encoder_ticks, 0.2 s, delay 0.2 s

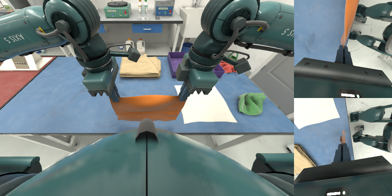R joints 102 43 -80 129 -71 94 -2, 312 -119 215, -1 6 -100, -100 0 1, 3. L joints 97 40 -76 129 -74 97 1, 309 104 213, 0 -7 -100, -100 0 0, 3. Torso joints 346. Base. Head 0 52. Camera 105 0 467, 62 0 -78, 0 -100 0
3211,2540,1133,3517,1238,3123,2024,3,3154,2498,1189,3515,1211,3154,2064,3,346,0,0,2048,2047,2634

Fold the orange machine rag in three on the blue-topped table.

3211,2540,1133,3516,1238,3123,2024,6,3154,2498,1189,3515,1211,3154,2064,3,346,0,0,2048,2046,2634
